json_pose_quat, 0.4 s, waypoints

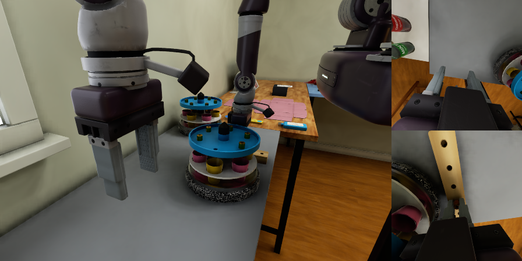R 340 -145 50, -1 0 -100, 0 -100 0, 14. L 384 340 211, 0 0 -100, -1 -100 0, 55. Base. Camera 209 515 370, 39 -84 -38, -91 -42 -1
{"right": {"position": [0.340, -0.145, 0.050], "rotation": [0.001, 1.000, -0.002, -0.003], "gripper": 0.014}, "left": {"position": [0.384, 0.340, 0.211], "rotation": [0.000, 1.000, -0.007, 0.000], "gripper": 0.055}, "base": [0.000, 0.000, 0.000]}

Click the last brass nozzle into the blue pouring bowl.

{"right": {"position": [0.321, -0.134, 0.128], "gripper": 0.000}, "left": {"position": [0.383, 0.340, 0.212]}}
